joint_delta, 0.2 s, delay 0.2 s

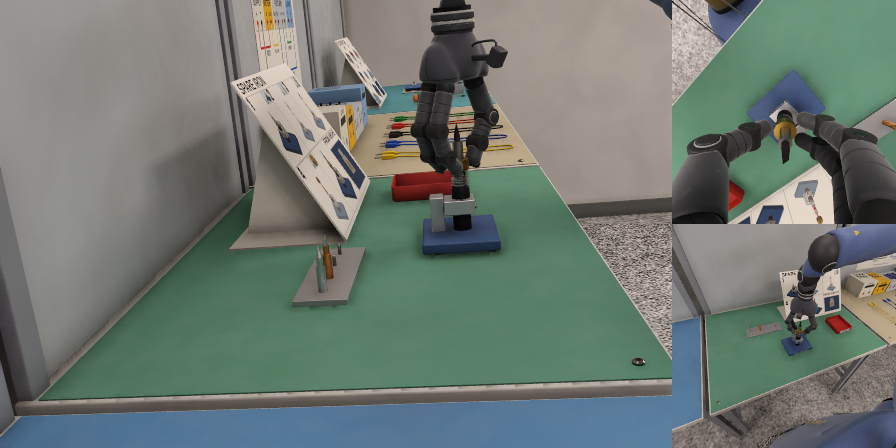R joints 134 25 -104 127 -69 34 137, 532 -19 128, 1 0 -100, 56 83 0, 31, tips 0 -28 176, 15 26 178, -15 26 178. Torso joints 461. Base. Camera 353 1046 337, 33 -91 -26, -95 -31 -11

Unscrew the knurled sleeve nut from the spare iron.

R494501507499492500660499t500500500i500500500m500499500 B500500500
